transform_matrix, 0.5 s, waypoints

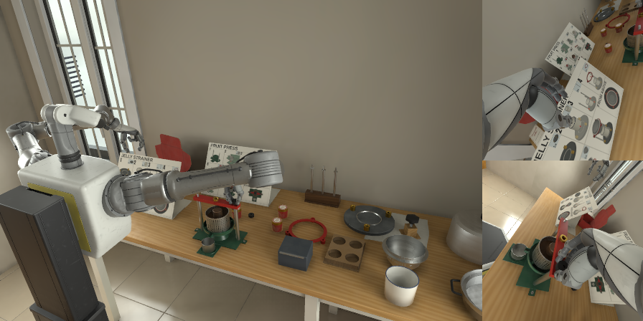R 519 -316 218, -1 0 -100, 22 98 0, 18, tips 16 32 133, 27 64 134, 5 69 135, -11 46 60. L 605 309 343, 0 0 -100, -78 63 0, 42, tips 14 -22 134, 25 -80 135, 7 -80 135, -11 -43 71. Base. Camera -559 -941 995, 80 43 -43, 45 -89 -6
right matrix: -0.975 0.220 -0.005 0.519 0.220 0.975 0.001 -0.316 0.005 0.000 -1.000 0.218; gripper: 0.018; thumb: 0.016 0.032 0.133; index: 0.027 0.064 0.134; middle: 0.005 0.069 0.135; ring: -0.011 0.046 0.060
left matrix: -0.629 -0.777 0.000 0.605 -0.777 0.629 -0.001 0.309 0.001 0.000 -1.000 0.343; gripper: 0.042; thumb: 0.014 -0.022 0.134; index: 0.025 -0.080 0.135; middle: 0.007 -0.080 0.135; ring: -0.011 -0.043 0.071
base: 0.000 0.000 0.000

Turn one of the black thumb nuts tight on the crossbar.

right matrix: -0.802 0.597 0.001 0.523 0.597 0.802 0.001 -0.316 0.000 0.002 -1.000 0.219; gripper: 0.001; thumb: 0.020 0.074 0.114; index: 0.022 0.047 0.128; middle: 0.006 0.043 0.122; ring: -0.011 0.046 0.061
left matrix: -0.629 -0.777 0.000 0.605 -0.777 0.629 -0.002 0.310 0.002 -0.001 -1.000 0.343; thumb: 0.013 -0.021 0.134; ring: -0.011 -0.044 0.071
base: 0.000 0.000 0.001
